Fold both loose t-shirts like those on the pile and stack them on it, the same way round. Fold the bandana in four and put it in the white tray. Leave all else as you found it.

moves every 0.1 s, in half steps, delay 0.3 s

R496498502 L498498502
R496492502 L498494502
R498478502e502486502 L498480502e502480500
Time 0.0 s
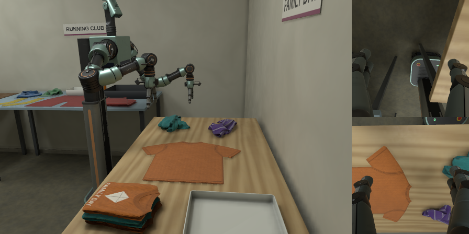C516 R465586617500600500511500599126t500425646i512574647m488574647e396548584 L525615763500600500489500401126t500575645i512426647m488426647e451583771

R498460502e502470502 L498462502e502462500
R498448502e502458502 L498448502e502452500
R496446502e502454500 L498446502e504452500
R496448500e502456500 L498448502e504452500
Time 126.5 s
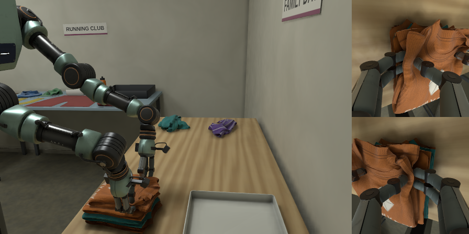C516 R462621433508592539481540410013t500485645i512515646m488514646e384537417 L470621467492592461481460410014t500516645i512485646m488485646e407532514

R494496495t500497500i500504500m500505500 L497496508i500492500m500495500
R495496493498500500500i500505500m500505500 L497496508502500500500t500501500i500491500m500494500
R495496493498500500500t500498500i500506500m500506500 L499494508502500500500t500503500m500494500
R495496493m500506500 L497494508504500498500i500498500
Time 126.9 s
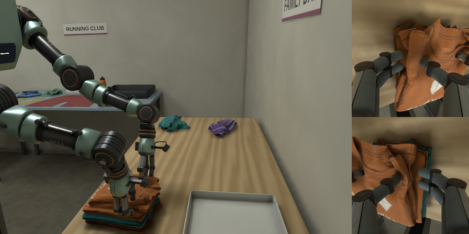C516 R462620432508593537481538409031t500473646i512521646m488522646e383537417 L470620468492592463481462410030t500526646i512478646m488479646e405534514

R494494495498500500500t500497499i500505500m500505500 L497494508t500505500i500498500m500496500
R494496495 L495494506t500503500m500497500
R494496495498500500500t500496500i500504500m500504500 L497496508t500504500i500497500m500496500
R497494494 L497496508502500500500t500503500
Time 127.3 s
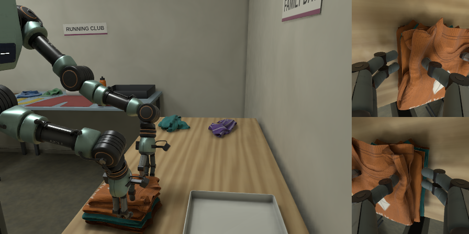C516 R462620430508593536481537409038t500472646i512527646m488527646e383538417 L470620469493593464481464409039t500528646i512471646m488473646e405535514

R497492494498500502500t500497500i500503500 L497494508t500503500i500497500m500497500
R495484493t500498500 L497484508
R493474493t500498500i500502500m500502500 L497474510t500502500i500498500m500498500
R493470493 L499468510
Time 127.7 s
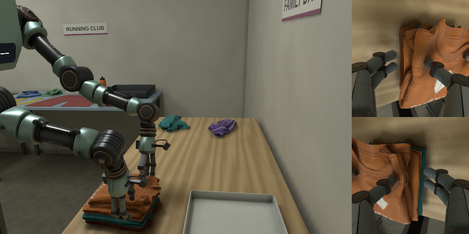C516 R462620429508593535481536409046t500468645i512531646m488531646e382539417 L470620471493593465481464409046t500532646i512469646m488469646e404535515

R495468491t500498500i500502500 L497468510i500498500m500498500
R495470489t500499500 L499470512t500501500i500499500
R495470489t500498500i500503500m500502500 L501470510t500502500i500498500m500497500
R497472492t500498500 L501472510i500498500m500498500
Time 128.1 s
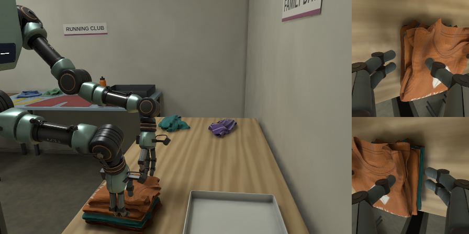C516 R461615427507594534481535408050t500466645i512533646m488533646e380540417 L471615472493594466481465408050t500534645i512467646m488467646e402538516

R499472490t500497500i500503500m500503500 L501472510t500503500i500497500m500497500
R499472488 L503472512
R499472488t500497500i500503500m500504500 L505472511t500504500i500497500m500497500
R501472486 L507472511i500497500
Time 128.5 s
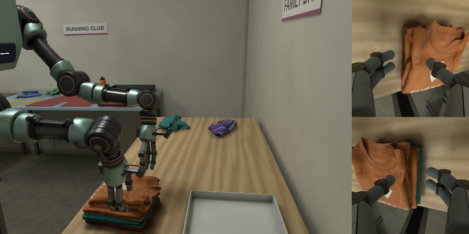C516 R461610425507594534481535408053t500464645i512535646m488534646e378542416 L471610474493594466481465408053t500536645i512466646m488465646e400540517

R503474486t500497500i500503500m500504500 L509472511t500503500i500496500m500497500
R505474487 L511474513t500502500m500497500
R505474487t500496500i500503500m500503500 L513474511t500503500i500497500m500496500
R508474485t500497500 L513474511
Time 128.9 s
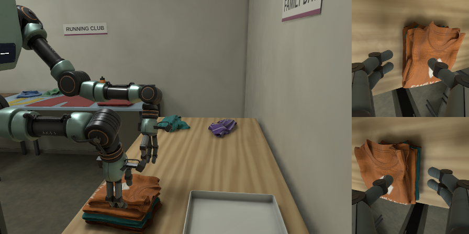C516 R461605423507594534481535408059t500461645i512537646m488537646e378542415 L473605476493594466481465408059t500539645i512463646m488463646e400540518

R508474483t500496500i500504500m500503500 L513474511t500503500i500497500m500497500
R508476483t500498500 L515476512
R508478485 L513478511t500502500
R505484490 L507484509
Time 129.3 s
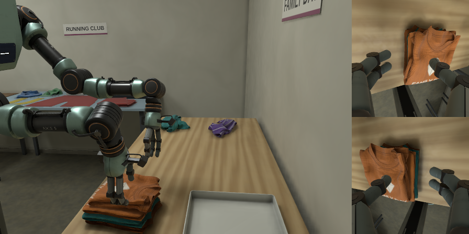C516 R464599419507594534481535408066t500458645i512540646m488541646e380540413 L476599479493594466481465408066t500542645i512459646m488459646e403538519

L502492504
hold
hold
hold
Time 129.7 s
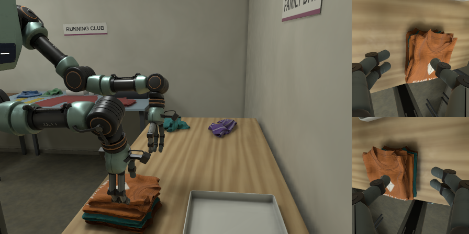C516 R465596416507594534480535408069t500456645i512543646m488542646e382537411 L479596481493594466481465408069t500544645i512458646m488458646e405536520

hold
B500501500
B500505500
B500511500
B499517500
B499523501
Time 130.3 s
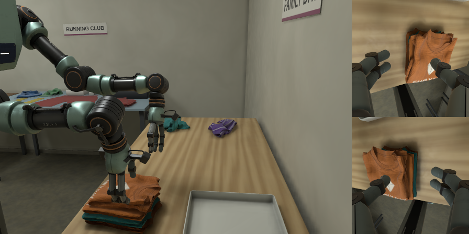C516 R465596416507594534481535408069t500456645i512543646m488542646e382537411 L479596481493594466481465408069t500544645i512458646m488458646e405536520

B499529501
R498496504 B499535501
B499539501
B499544501
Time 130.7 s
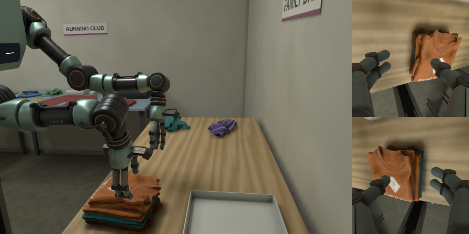C516 R467596424507594534481535408069t500456645i512543646m488542646e383537417 L480596488493594466481465408069t500544645i512458646m488458646e406536526

B499549501
B498554501
B498557501
B498561501
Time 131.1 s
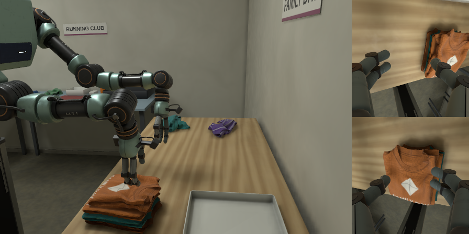C516 R470596441507594535481535408069t500456645i512543646m488542646e386537433 L483596505493594466481465408069t500544645i512458646m488458646e409536542

B498564502
B498568502
B498571502
B498573501
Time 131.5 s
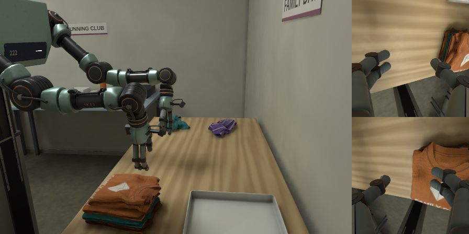C516 R473596462507594534481535408069t500456645i512543646m488542646e390537456 L486596527493594466481465408069t500544645i512458646m488458646e413536566

B498575502
B498577502
B498577502
B498577502
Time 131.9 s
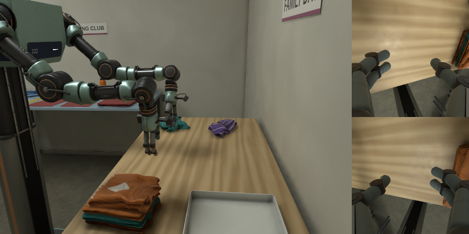C516 R479596495506594534482535408069t500456645i512543646m488542646e395537485 L492596560493594466482465408069t500544645i512458646m488458646e417536595

B498578502
B498577502
B497576501
B497575502
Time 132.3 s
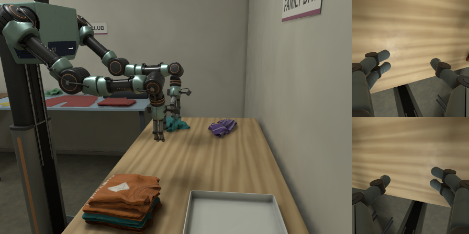C516 R484596528506594534482535408069t500456645i512543646m488542646e401537517 L497596593493594465482465408069t500544645i512458646m488458646e422536627

B498573502
B498572502
B498568501
B498566501
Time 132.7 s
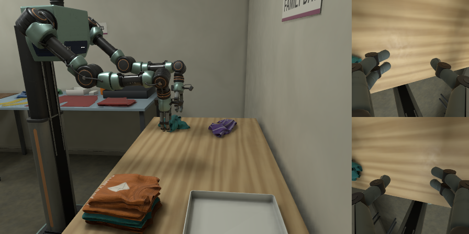C516 R489596560506594534483535408069t500456645i512543646m488542646e406537549 L501596625493594465483465408069t500544645i512458646m488458646e426536659

B499560501
B498558502
B498554502
B499549501
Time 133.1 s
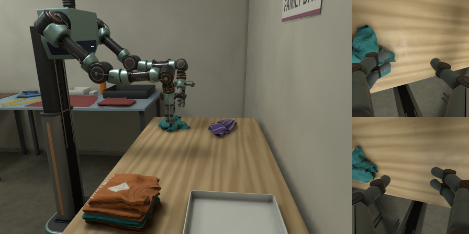C516 R494596589506594534483535408069t500456645i512543646m488542646e410537578 L506596654494593465483465408069t500544645i512458646m488458646e431536688

B499544501
B499539501
B499533501
B499528500
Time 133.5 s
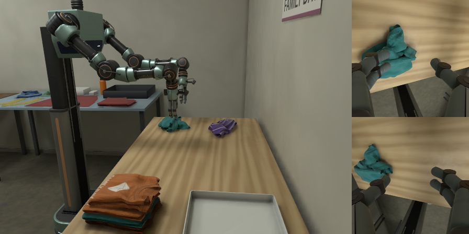C516 R497596612506594534483535408069t500456645i512543646m488542646e414537601 L509596677494593465484465408069t500544645i512458646m488458646e434536711

B499523500
B499518500
B500512501
B500506500
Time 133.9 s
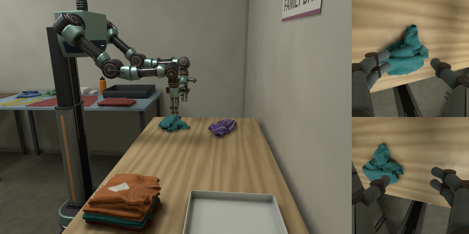C516 R499596625506594534484535408069t500456645i512543646m488542646e416537615 L511596690494594465484465408069t500544645i512458646m488458646e436536725

hold
hold
hold
hold
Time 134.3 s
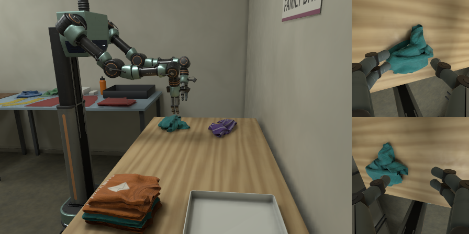C516 R500596630506594534484535408069t500456645i512543646m488542646e417537621 L511596695494593465484464408069t500544645i512458646m488458646e436536731

hold
hold
hold
hold
